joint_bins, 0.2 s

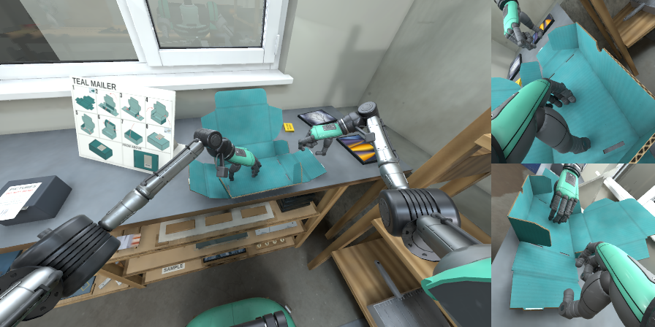R joints 53 34 0 54 74 -99 -82, 573 -369 839, 5 19 -98, 31 93 20, 26, tips 18 19 106, 16 77 108, 6 43 74, -10 40 66, -21 39 60. L joints 60 8 -55 74 62 -67 -41, 537 -103 797, 11 -1 -99, -8 100 -1, 68, tips 16 -3 124, 20 -83 125, 4 -89 125, -12 -90 122, -28 -90 109. Torso joints 210. Base. Head -12 36. Camera 155 -16 1261, 68 -16 -71, -20 -98 3

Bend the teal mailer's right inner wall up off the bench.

137 129 120 105 120 133 112 76 127 127 129 128 128 128 128 128 128 128 128 128 128 128 128 128 128 128 128 128 128 128 180 128 128 128 128 128 128 128 128 128 128 128 128 128 128 128 128 128 128 128 128 128
